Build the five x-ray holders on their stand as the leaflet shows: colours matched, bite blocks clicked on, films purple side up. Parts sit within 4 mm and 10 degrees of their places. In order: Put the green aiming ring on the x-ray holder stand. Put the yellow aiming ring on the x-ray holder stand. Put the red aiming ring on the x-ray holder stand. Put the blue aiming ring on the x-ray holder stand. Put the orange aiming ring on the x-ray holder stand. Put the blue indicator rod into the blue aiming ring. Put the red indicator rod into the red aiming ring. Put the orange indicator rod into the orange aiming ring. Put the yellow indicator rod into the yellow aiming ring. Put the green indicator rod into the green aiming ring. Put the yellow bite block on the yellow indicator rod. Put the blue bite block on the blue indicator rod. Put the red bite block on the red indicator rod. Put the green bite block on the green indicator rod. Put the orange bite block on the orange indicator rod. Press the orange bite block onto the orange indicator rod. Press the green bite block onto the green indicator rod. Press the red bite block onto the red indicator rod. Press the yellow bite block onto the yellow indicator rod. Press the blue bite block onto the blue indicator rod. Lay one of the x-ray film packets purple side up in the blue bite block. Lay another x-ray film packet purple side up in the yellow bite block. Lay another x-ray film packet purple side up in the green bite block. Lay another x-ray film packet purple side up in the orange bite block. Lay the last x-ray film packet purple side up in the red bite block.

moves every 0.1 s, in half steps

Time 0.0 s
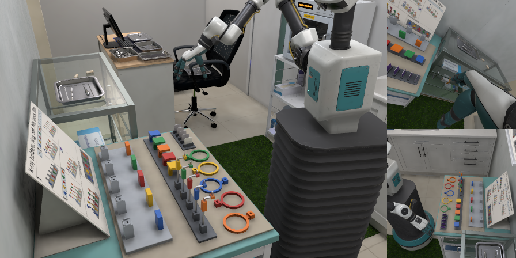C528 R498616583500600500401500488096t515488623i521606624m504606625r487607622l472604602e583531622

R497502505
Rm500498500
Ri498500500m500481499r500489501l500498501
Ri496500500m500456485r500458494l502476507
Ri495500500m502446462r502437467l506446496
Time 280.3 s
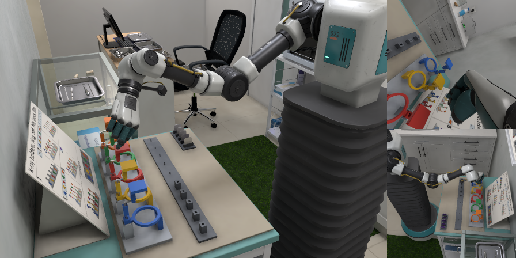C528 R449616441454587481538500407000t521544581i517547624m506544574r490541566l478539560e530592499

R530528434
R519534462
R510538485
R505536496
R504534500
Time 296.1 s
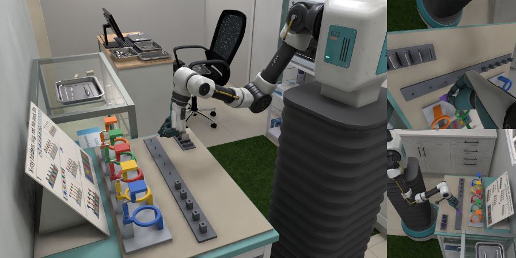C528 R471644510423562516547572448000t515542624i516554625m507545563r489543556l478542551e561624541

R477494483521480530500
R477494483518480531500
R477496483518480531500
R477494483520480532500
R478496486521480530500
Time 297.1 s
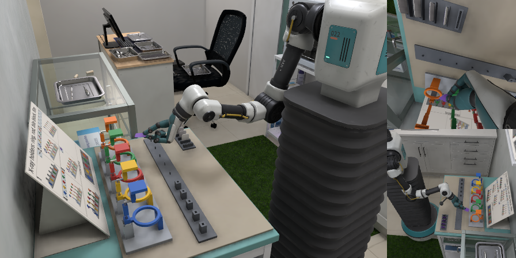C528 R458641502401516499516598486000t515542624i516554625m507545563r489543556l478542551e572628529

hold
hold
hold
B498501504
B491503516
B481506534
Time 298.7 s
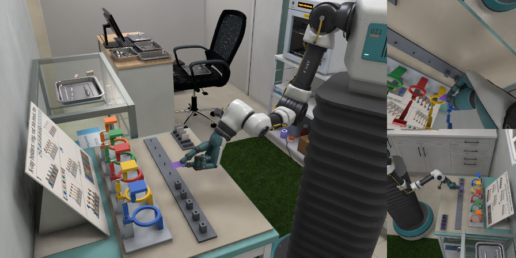C528 R493640457408515465518598493000t515542624i516554625m507545563r489543556l478542551e590628522

hold
hold
hold
hold
hold
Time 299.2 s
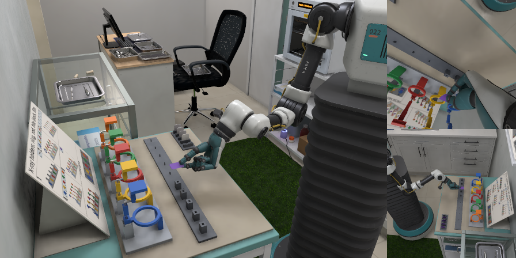C528 R493640457408515465519598493000t515542624i516554625m507545563r489543556l478542551e590628522

hold
hold
R497492482
R491484461
R483472433
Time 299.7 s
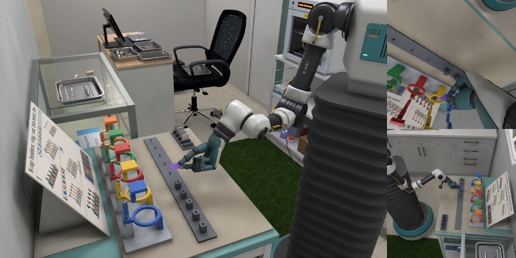C528 R492639454408515465519598493000t515542624i516554625m507545563r489543556l478542551e589628518

R477466412
R471460396
R470458391
R470458394
R474460403
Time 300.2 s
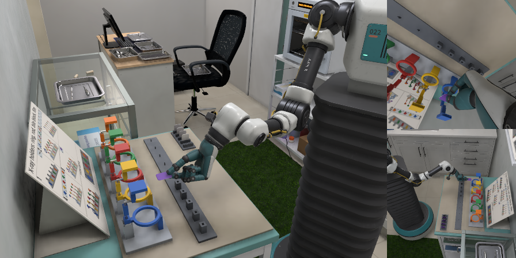C528 R484631430408515465519598493000t515542624i516554625m507545563r489543556l478542551e583618494

R482468424
R489476450
R496486476
hold
R504496500502498501500
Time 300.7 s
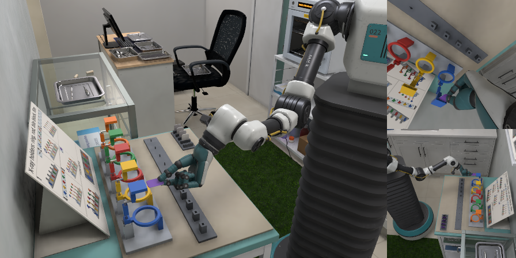C528 R481627418408515465519598493000t515542624i516554625m507545563r489543556l478542551e579610484

hold
hold
hold
hold
hold
hold
hold
hold
R503496502
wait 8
R501496503499498502500
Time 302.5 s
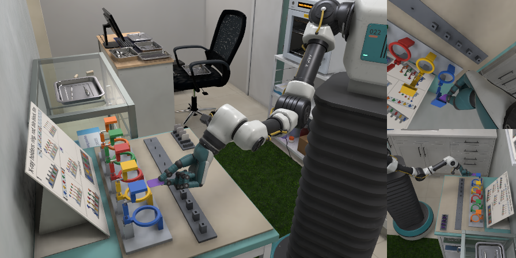C528 R481627419408515464518598494000t515542624i516554625m507545563r489543556l478542551e579611484

R501498503498496503500
R500498504498496506500
R496498502498496506500
R491496499
R487498494
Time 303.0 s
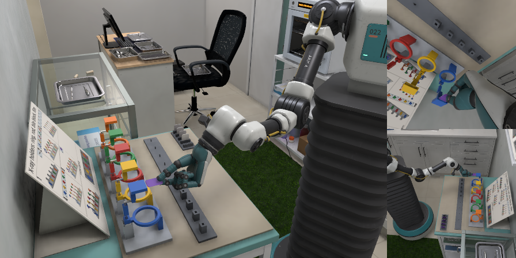C528 R480627419408511461515599493000t515542624i516554625m507545563r489543556l478542551e579612486

R480496490
R477496488
R476496489t503512496
R479496489
R487496494
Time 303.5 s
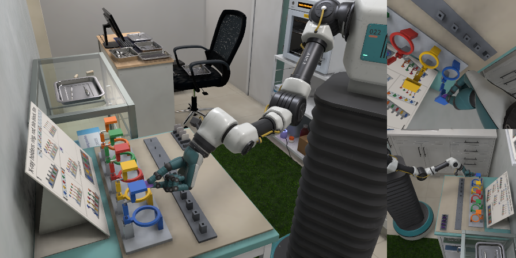C528 R474627416408511461515599493000t515542625i516554625m507545563r489543556l478542551e574607483

hold
R502496501
hold
hold
Rt501506498i501494498
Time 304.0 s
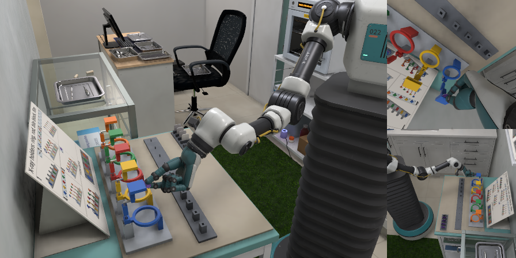C528 R473627416408511461515599493000t515542625i516554625m507545563r489543556l478542551e574606483

Rt501500500i500499500
Rt500498500i500502500
Rt500496500i499504500
Rt500491499i499508499m500500502r500499502l500499501
Rm500501504r501497503l500500503
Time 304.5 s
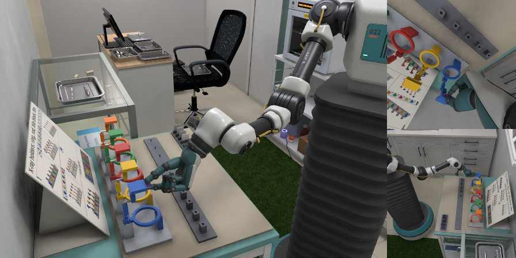C528 R473627416408511461515599493000t515537625i516558625m507545563r489542557l478541551e574606483

Rt500495500i500503500m500499504r500498506l500499504
Rm500498507
Rr500500503l501498505
Rm500501504r500500502l501498503
Rm500500502r500500502l501499503
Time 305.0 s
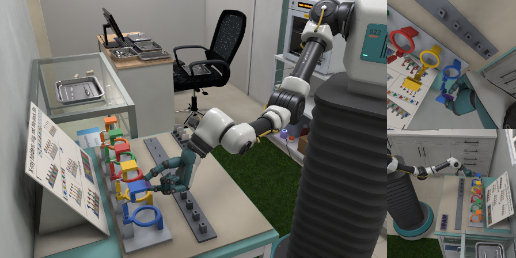C528 R473627416408511461515599493006t515532625i516561625m507544572r490540563l478539558e574606483

Rm500500502r500500502
Rr500500502
R506496502r500500502
R521496508
R536496518499500497500
R539500536496508491500
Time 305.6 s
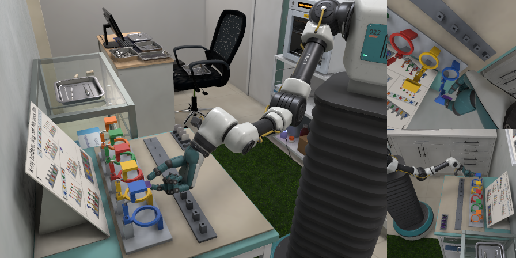C528 R476627417409512461516598493006t515532625i516561625m507544574r490540566l479539559e576609485

R531502553493516481500
R520506565491522473500
R513506572491524469500
R510506575490526468500
R510506575490528468500
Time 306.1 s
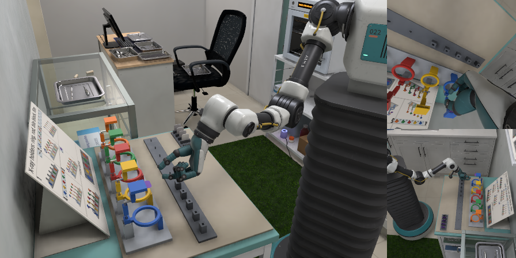C528 R481630433408529475534592482006t515532625i516561625m507544574r490540566l479539559e575614493

R510508575490528468500
R510506575490528468500
R508506574490526468500
R508506574490526468500
R508508574491526466500
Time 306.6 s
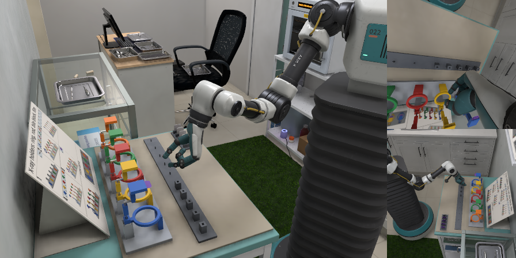C528 R483633450414550491550580466006t515532625i516561625m507544574r490540566l479539559e568615506

R507508575491526466500
R507506575490526468500
R507508575490528468500
R507508575488528466500
R507508575488526466500
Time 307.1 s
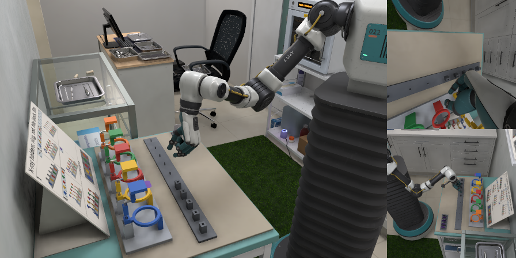C528 R485637471433574504561558446006t515532625i516561625m507544574r490540566l479539559e557612526

R506508577490526468500
R506508577490526468500
R505508574490526468500
R506508577488526466500
R506510577488526466500
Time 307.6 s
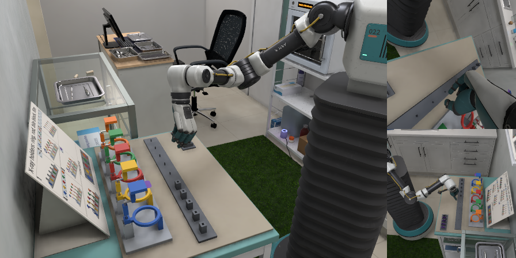C528 R486640488455589509560538430006t515532625i516561625m507544574r490540566l479539559e549599551

R506510577488526466500
R505510574490526468500
R506510577490526468500
R505510579490526468500
R506510577487526468500
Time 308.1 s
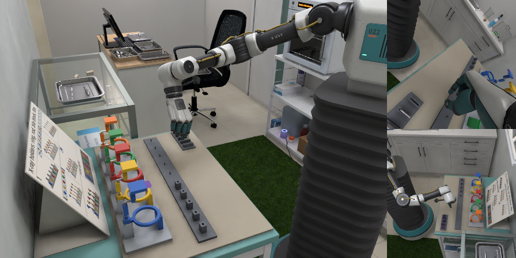C528 R488644507483598508550516415006t515532625i516561625m507544574r490540566l479539559e546582568

R506510577487526468500
R506510577490526468500
R507510575490524468500
R508512569490524470500
R506508554493518477500
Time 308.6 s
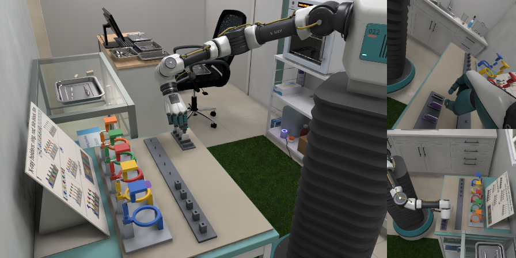C528 R490647525511599499532495405006t515532625i516561625m507544574r490540566l479539559e545576572

R506504535496512483500
R506500516498506492500
hold
hold
hold
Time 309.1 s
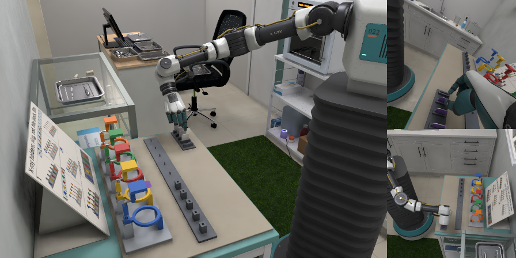C528 R490649532520598495524490403006t515532625i516561625m507544574r490540566l479539559e545577571

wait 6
R505496496
hold
hold
hold
R507510497
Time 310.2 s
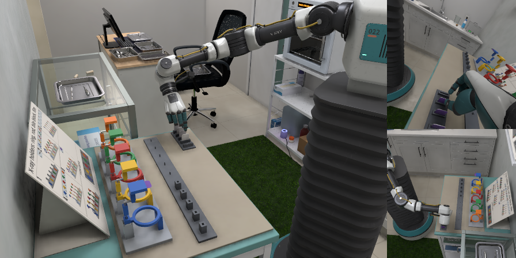C528 R490649531520598495524490403006t515532625i516561625m507544574r490540566l479539559e545577571

R509524494500502500500
R507534493
R505530496
R504518498
hold
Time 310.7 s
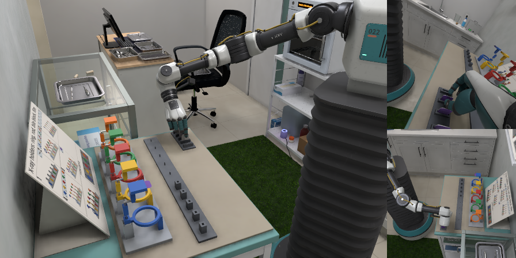C528 R491655530521598495523490403006t515532625i516561625m507544574r490540566l479539559e546583567

hold
Rt500506500i500496500
hold
Rt499506500i500495500
R504496498t500505500i501495500
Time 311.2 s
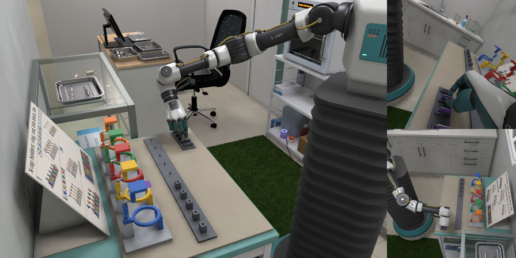C528 R491656530520598495523490403000t515538625i516557625m507544574r490540566l479539559e546583567

Rt500505500i501495500
Rt500504500i501495500
Rt500504499i500497499
Rt501509496i501493496m500500498r500501498l500500498
Rt502513495i502489495m500500497r500500497l501500497
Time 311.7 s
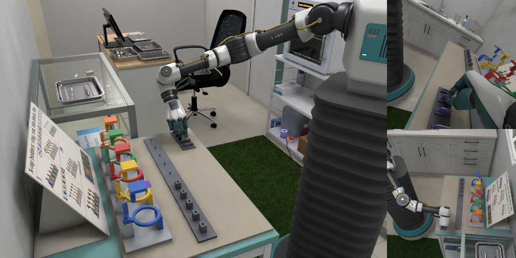C528 R491656530520598495523490403000t515540625i516553626m507544573r490540566l479539559e546583567

Rm500500497r500500497
Rt501513496i502488496m500500497r500500497l501501497
Rt501512496i502488495m500500497r500500497
Ri502487495m500500497r500500497l500500498
Rm500500497r500500497l500500498
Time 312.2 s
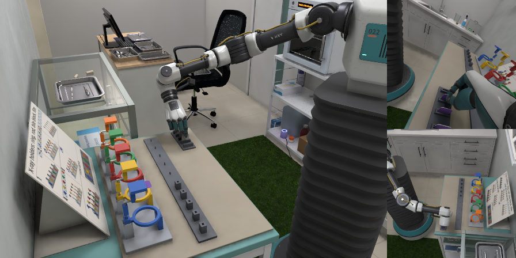C528 R491656530520598495523490403000t515542624i517554626m507544568r490540561l479540555e546583567

hold
R506488499m500500497r500501497l500501498
R506482499
R503474499
R503470499t502512496m500501498r500501499l500501499
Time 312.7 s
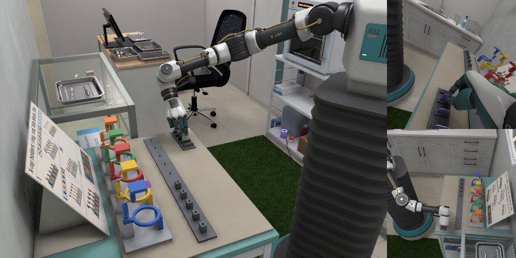C528 R491653530520598495523490403000t515542624i517554626m507544564r490541557l478541552e546581569

R503468499
R503470499
R503480499r499501499
hold
R506496499
hold
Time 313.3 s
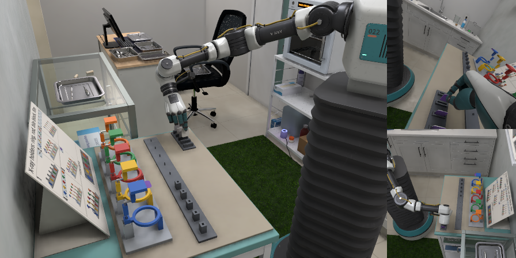C528 R491649530520598495523490403000t515542624i517554626m507545563r489542556l478541551e545577571

hold
hold
R502494489501496506500
R501490477504492512500
R500486460507486519500
R497482448510482525500
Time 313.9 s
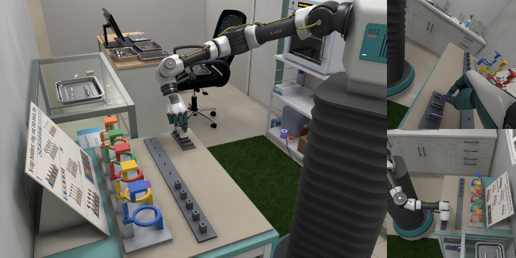C528 R490648526512599499530495405000t515542624i517554626m507545563r489542556l478541551e545575572

R495480437512478529500
R494480435513476532500
R495480433513476532500
R494480435513476532500
R494482435513476532500
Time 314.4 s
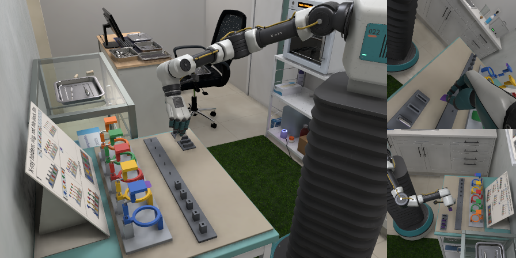C528 R487644510485598510547516413000t515542624i517554626m507545563r489542556l478541551e546579570

R494482435513476532500
R494482435513476532500
R494482435513476532500
R494484435513476532500
R493484436515474533500
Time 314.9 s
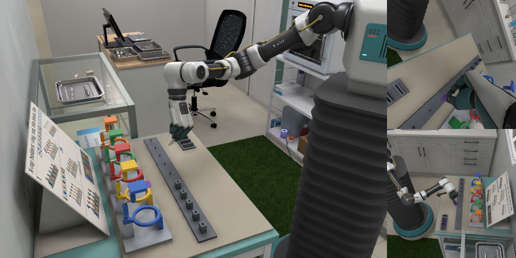C528 R484640495457589514556538427000t515542624i517554626m507545563r489542556l478541551e548595556

R492484438515476533500
R495484437513476532500
R495484437513476532500
R494484439513476532500t503511496r500501500
R492484438515476533500
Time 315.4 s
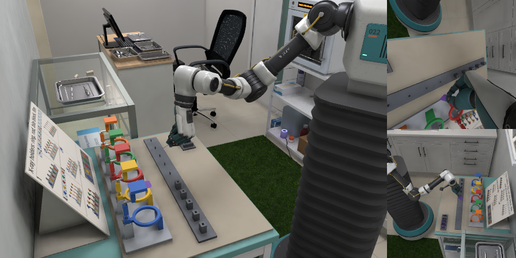C528 R481636480433573511556561444000t516542624i517554626m507545563r490543556l478541551e554608535

R492484438515476533500
R494484439515476533500
R494484439514476535500
R492486441513476532500
R492484441513476532500
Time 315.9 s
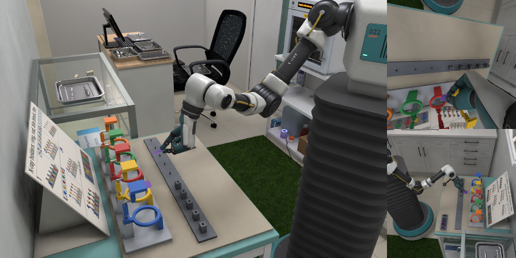C528 R478632464414552502547580463000t516542624i517554626m507545563r490543556l478541551e563614515

R491486443513476532500
R491484440512476534500
R490484441512476534500
R492486441513476532500
R492486445513476532500
